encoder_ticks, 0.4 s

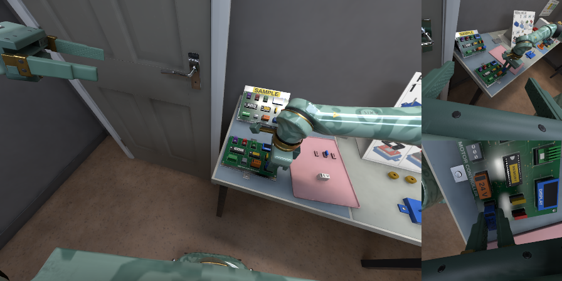R joints 94 40 -104 113 -127 91 -30, 428 -164 52, -1 -1 -100, 98 -21 0, 14. L joints 22 80 11 124 -68 65 -41, 418 247 373, 38 -85 -37, -87 -46 16, 110. Torso joints 307. Base. Camera 153 8 513, 61 6 -79, 10 -100 0
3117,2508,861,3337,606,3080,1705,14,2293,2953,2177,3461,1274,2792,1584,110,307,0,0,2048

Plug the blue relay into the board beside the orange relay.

3108,2506,858,3333,599,3072,1709,0,2295,2954,2175,3460,1275,2791,1584,110,307,0,0,2048
